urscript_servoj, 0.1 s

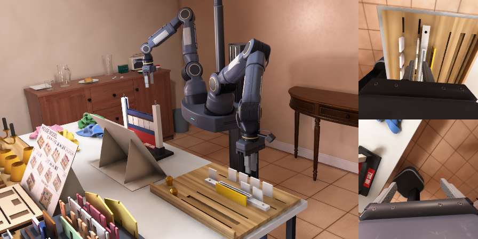R joints 3 -6 -30 119 -24 56 10, 269 -410 298, 0 0 -100, -52 -85 0, 110. L joints 92 40 33 75 146 -55 55, 207 695 143, 0 0 -100, 95 30 0, 20. Torso joints 585. Base. Camera 865 1778 737, -32 -90 -29, -93 35 -7
servoj([0.0608, -0.1002, -0.5184, 2.0833, -0.4108, 0.9851, 0.1720]) # right
rq_move(0) # right
servoj([1.6129, 0.6916, 0.5811, 1.3162, 2.5402, -0.9541, 0.9597]) # left
rq_move(209) # left
set_torso([0.585])
set_base([0.000, 0.000, 0.0000])

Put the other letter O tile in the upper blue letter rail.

servoj([0.0607, -0.1001, -0.5183, 2.0835, -0.4117, 0.9845, 0.1730]) # right
servoj([1.6117, 0.7970, 0.5631, 1.1950, 2.5206, -0.9560, 0.9053]) # left
set_base([0.000, 0.000, 0.0003])
